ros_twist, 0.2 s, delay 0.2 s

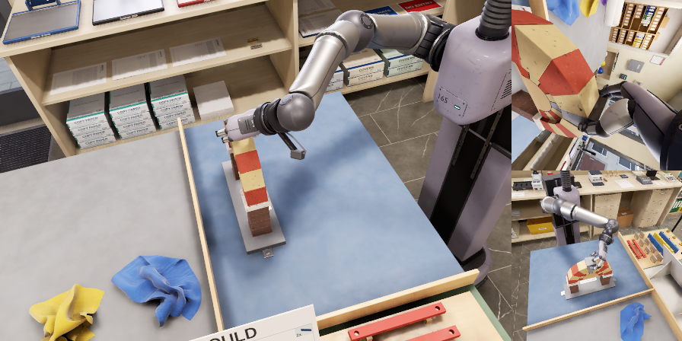R 642 -147 261, -20 -74 -64, 96 -27 0, 43, tips 13 11 104, 20 66 105, 5 66 105, -8 35 48. Base. Camera 898 499 868, -27 -63 -73, -86 49 -10

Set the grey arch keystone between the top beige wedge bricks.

twist: {linear: {x: 0.000, y: 0.000, z: 0.006}, angular: {x: 0.00, y: 0.00, z: 0.00}}
gripper: {position: 0.030}
thumb: {thumb_x: -0.006, thumb_y: -0.118, thumb_z: 0.023}
index: {index_x: 0.005, index_y: 0.059, index_z: 0.008}
middle: {middle_x: 0.002, middle_y: 0.069, middle_z: 0.015}
ring: {ring_x: 0.000, ring_y: 0.004, ring_z: -0.008}
cmd_vel: {linear: {x: 0.000, y: 0.000}, angular: {z: 0.00}}
